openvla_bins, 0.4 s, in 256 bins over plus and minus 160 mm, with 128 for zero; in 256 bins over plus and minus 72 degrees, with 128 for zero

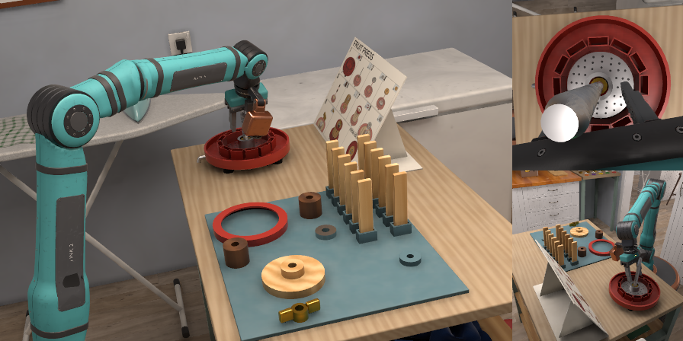R -31 -134 1927, -4 69 72, 92 -26 31, 64. Base. Camera 820, -11 -90 -43

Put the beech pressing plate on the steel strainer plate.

144 146 58 128 128 129 147 128 128 128
